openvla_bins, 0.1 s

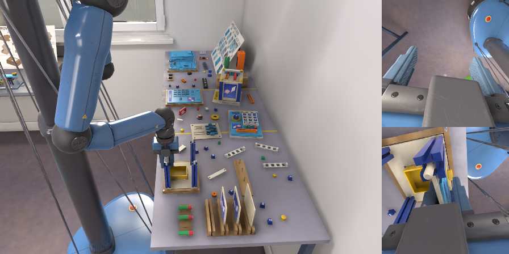R -93 145 1086, 0 80 60, -100 3 -4, 26. L -498 -305 1449, 0 80 60, 42 55 -73, 94. Base. Camera 846, 0 -80 -60

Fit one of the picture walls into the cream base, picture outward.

128 120 122 128 128 128 72 128 128 128 128 128 128 255 128 128 128
